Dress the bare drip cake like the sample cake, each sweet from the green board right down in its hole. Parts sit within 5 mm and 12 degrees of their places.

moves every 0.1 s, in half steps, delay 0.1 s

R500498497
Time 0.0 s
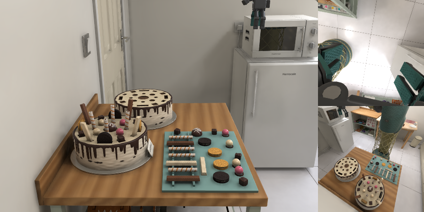C520 R623552664501600500515500599112e733518703

B504500505
B513500516
R496502499 B525501531
R489504498 B536501546
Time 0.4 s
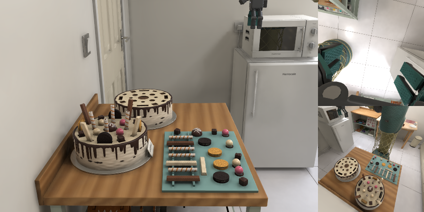C520 R616551661500600500512500599112e727518704

B545502557
R494500492 B552503565
B555504569
B555504568
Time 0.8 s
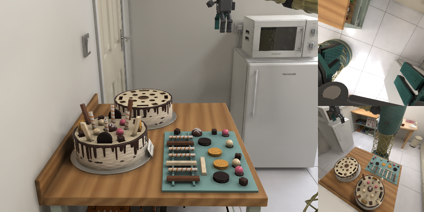C520 R570552639501600499494501600112e677517701

B552503564
B546502555
B537502545
B526501533
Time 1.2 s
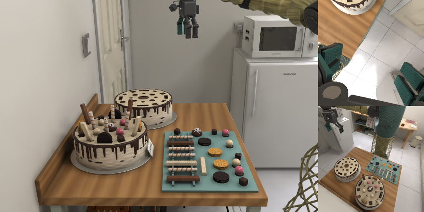C520 R528552608502600500476501597112e619513687

R508492488 B513501516
R511494499
R510494506
hold
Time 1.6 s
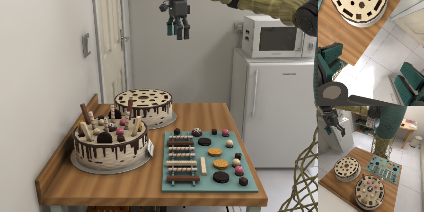C520 R522551598501600501471499596112e601512680

hold
hold
hold
R498508517
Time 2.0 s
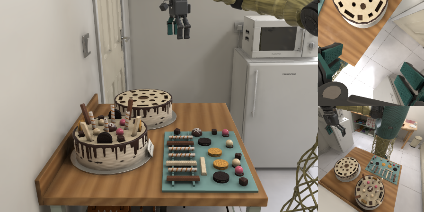C520 R521551597501600501471500596112e603517681

hold
hold
R504490480502500501460
R506486468501500498460
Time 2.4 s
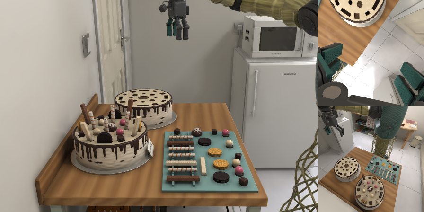C520 R520552600501600500472501596112e603517681

R507486446504498495460
R505488423509496492460
R505492402513492488478
R507496390513492485500
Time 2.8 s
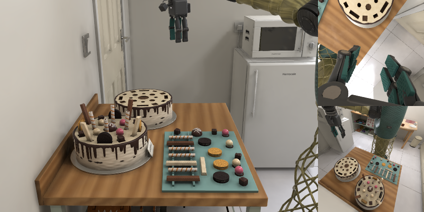C520 R521549588505600504470498595049e596504676

R507500385514492483500
R507504387513490482500
R504508388513490482500
R506512389511492481500
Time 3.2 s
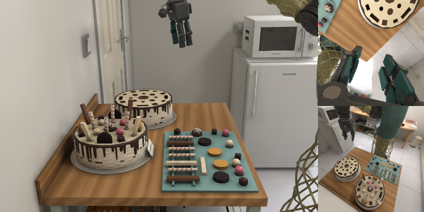C520 R523549562517597517462491592049e578480656

R503516392511492481500
R503520392510492479500
R507520382513492479500
R512518373513490479500
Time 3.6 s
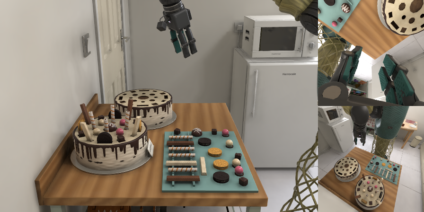C520 R524553538530591528455488588049e559468629

R514520373513490479500
R512524379513492479500
R510532384511494478500
R510534384511492478500
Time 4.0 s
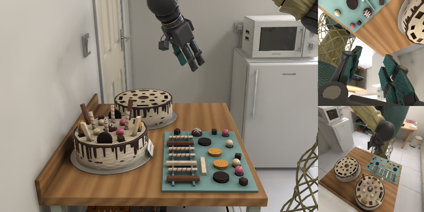C520 R527557510542582540447487584049e544466596

R514538383511492478500
R517540382511494478500
R517548388512494476500e471560359
R516554392511492475500e478570360
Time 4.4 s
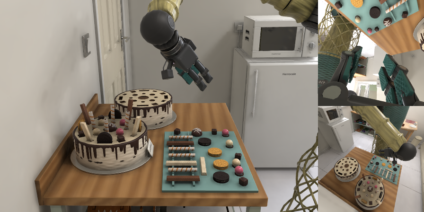C520 R530566485553569549440489579049e534475565

R518564397511494475500e483584369
R521572402511494475500e491594376
R523582415511494475500e497602384
R524594429510496477500e501610401
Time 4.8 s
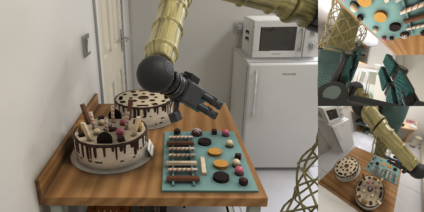C520 R534580462562553558434495575049e530493535

R523600451508496481500e504606422
R524600476507496485500e506592447
R518580494503498490500e503566471
R512554505e501536490
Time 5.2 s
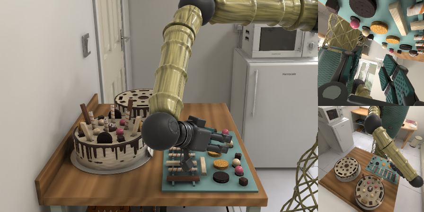C520 R539602453567540563432499573049e531516517

R505528507
R502510504
hold
hold
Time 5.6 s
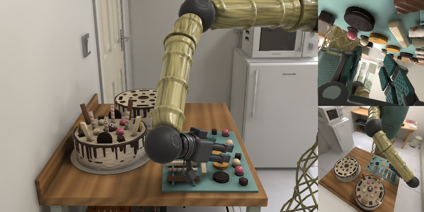C520 R541607454567540563432500573049e531521516

hold
hold
R500500503
R502504507
R507516511
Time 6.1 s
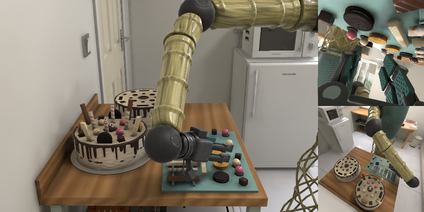C520 R540607454567540563432500573049e531521516

R511528512
R514534512
R512534510
R509526508
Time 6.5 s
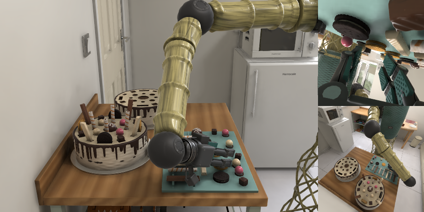C520 R543613457567540563432500573049e530523518

R505514504500502500492
hold
R500500500500500500500
R500500500500500500496
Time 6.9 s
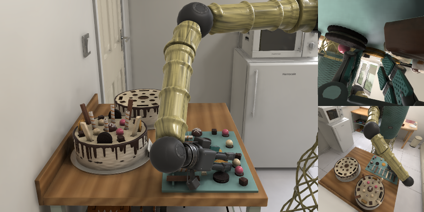C520 R544616457567540562432500574043e530526518

R500498500
R502484501500500503500
R499468504499500507500e499458507
R493446523495502522500
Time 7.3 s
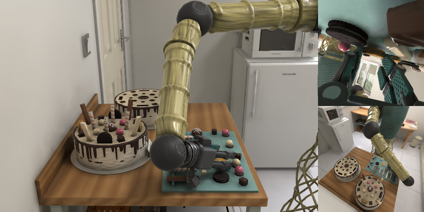C520 R544614458567541562432499573043e530525519

R488430548492504538500
R479430574489508546500
R472440594488510548500
R465454605485510548500e511376628
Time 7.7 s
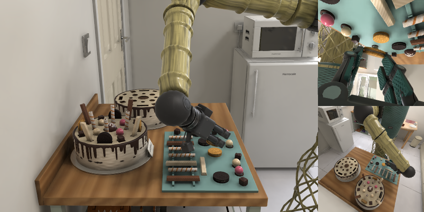C520 R540600470554562557437485576043e529502532

R464462609487510546500e521388629
R467470612485512545500e529404633
R466476613483512544500e536416633
R465480615485514542500
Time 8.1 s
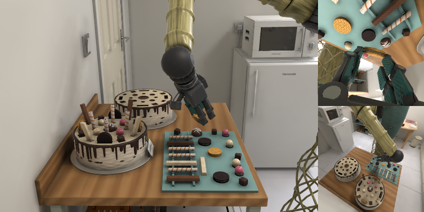C520 R533593494533583544451475584043e532478561

R466484613485514542500
R466488613483514541500
R466492613482514540500
R466496616479514540500
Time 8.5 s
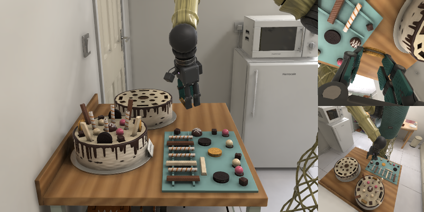C520 R525590519509595530469474591043e543465591

R466498616479514540500
R469502610477516539500
R468506605477516539500
R470512596476516537500
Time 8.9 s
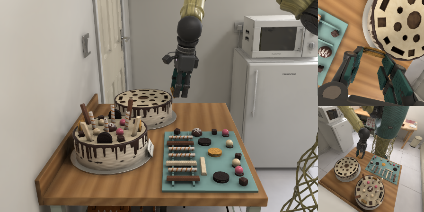C520 R518591543483598514487484598043e558464624

R474516586477514536500e578540615
R483518562482512527500e558526574
R491514532488508516500e533524544
R495508512495504509500
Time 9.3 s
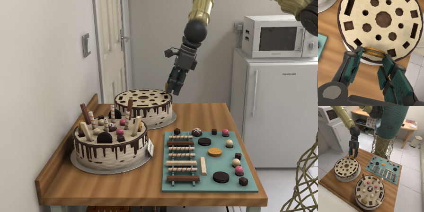C520 R514594559462593500498499600043e574473649

R497504503
hold
hold
R500506500500500503500
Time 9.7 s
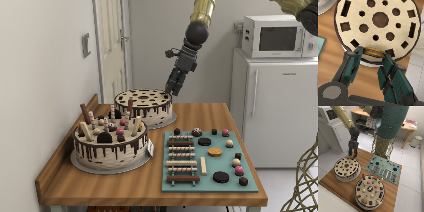C520 R513595560460592500499500600043e576476652

R501512498500500506500
R501516498
R498514499502500501500
R498514499
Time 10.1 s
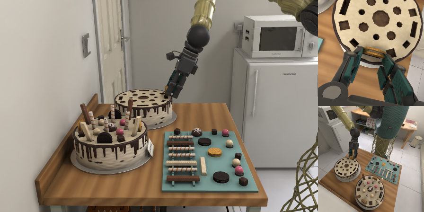C520 R513598560458591500499500600043e575477652

R501514498
R501512498
R500506500
hold
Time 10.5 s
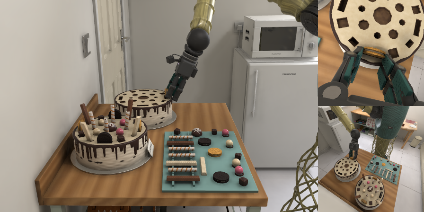C520 R513601560458591500499499600043e573478651

hold
hold
hold
R501500498500500500510
R501500498500500500507
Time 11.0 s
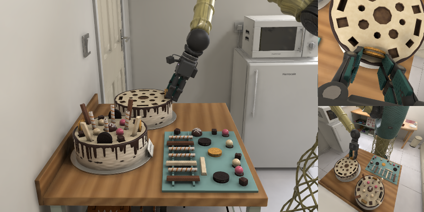C520 R513601560458591500499499600043e573478651

hold
hold
R500496500
R500484500
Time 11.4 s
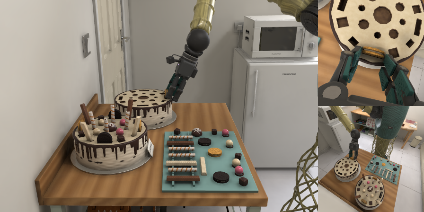C520 R513601560458591500499499600050e573478651

R501472496
R508466478499498492500e502472486
R518466457501498480494e484456460
R527474426502498473500e460446426
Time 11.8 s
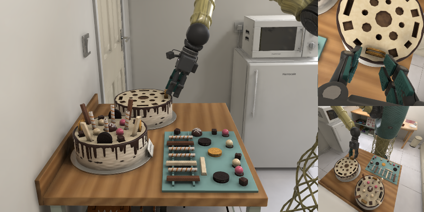C520 R515595557462592499498500600050e574475650

R538488401502498470500e441450402
R544502387502498470500e431464393
R545510386501498472500
R545524389498496472500
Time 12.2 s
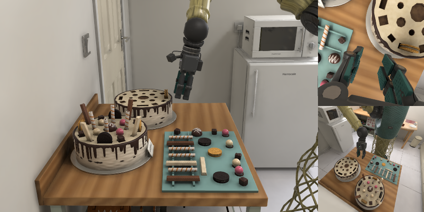C520 R522593536482598501497498600044e563465631

R544536393498496475500
R538550409498498480500
R531560427499500486500
R519554456
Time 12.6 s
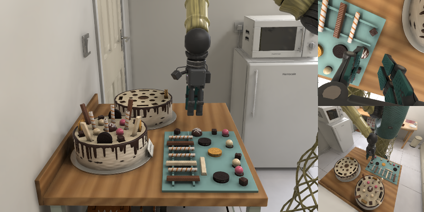C520 R531602515499600501495499600044e548466608

R507540482
R503520497
R503506500
hold
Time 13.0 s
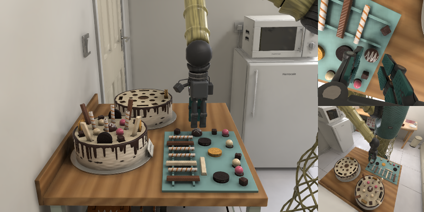C520 R533609511500600501495499600044e542471600

hold
R500516500
R499532502
R500540500
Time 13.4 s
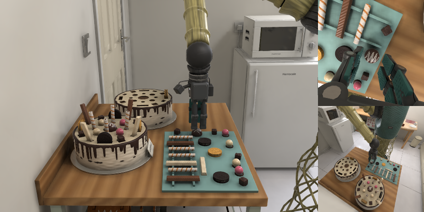C520 R533611511500600500495500600044e542471600

R500536500
R500524500
R500510500
hold
